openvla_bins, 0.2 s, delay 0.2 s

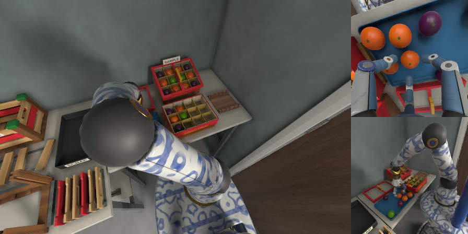R -163 52 696, 0 56 83, -92 -33 23, 59, tips 0 -38 146, 32 19 147, -33 19 146. Base. Head -16 56. Camera 672, 0 -56 -83

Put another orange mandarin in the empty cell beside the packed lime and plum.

128 131 133 128 128 128 107 128 128 128 128 128 128 128 128 128 128 128 128 128 128
